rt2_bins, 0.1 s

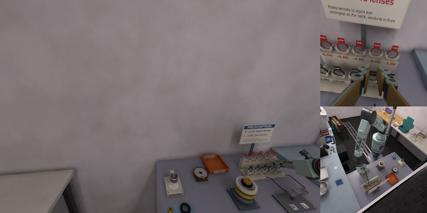R 658 -657 98, 78 0 -62, 0 -100 0, 18. Camera 72 199 757, 93 -11 -34, -12 -99 0

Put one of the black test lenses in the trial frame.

0 127 128 136 128 128 128 235
